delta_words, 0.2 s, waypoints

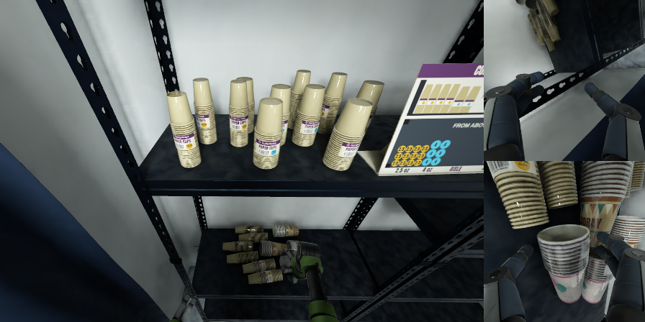R 231 979 406, -19 86 48, -6 -50 86, 97, tips 0 -58 145, 12 56 147, -12 56 147. L -201 842 200, 18 59 79, -42 77 -48, 62, tips 0 40 145, 12 -39 147, -12 -39 147. Base. Head 0 38. Camera 1597, 0 62 79, 100 0 0

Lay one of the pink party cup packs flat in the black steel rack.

R left 2 down 8 away 5 tipaway 0 open 1t500500500i500500500m500500500 L open 1t500500500i500499500m500499500 B500500500
